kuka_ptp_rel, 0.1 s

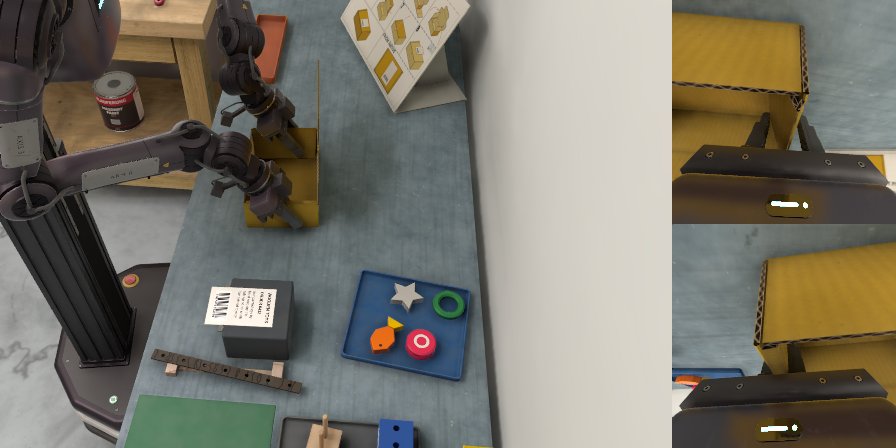R joints -20 0 -28 100 36 -46 -5, 413 -103 23, 53 -5 -85, 9 100 0, 9. L joints 60 38 -115 103 -16 -54 120, 429 103 36, 54 -6 -84, 8 100 -1, 39. Torso joints 880. Base. Camera 406 -955 1020, 7 64 -77, 100 -8 2

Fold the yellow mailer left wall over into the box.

R: GRIP(0.0)
L: PTP_REL {A1 -0.17, A2 -0.06, A3 0.24, A4 0.00, A5 -0.30, A6 -0.39, A7 0.21}
L: GRIP(0.3)
